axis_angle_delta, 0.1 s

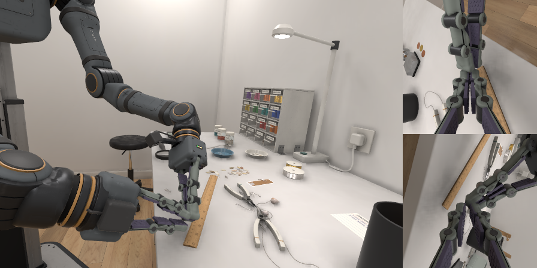R 644 57 55, 40 80 -44, 5 46 89, 13. L 647 90 50, 51 -59 -63, -77 3 -64, 0. Camera 822 -195 272, -48 85 -22, 86 51 7

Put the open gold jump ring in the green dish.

right position: -0.1 -0.1 0.2; rotation: 0.74 0.55 -0.39 0.3; gripper: 1.2
left position: -0.1 -0.1 0.0; rotation: -0.59 0.50 -0.63 0.1
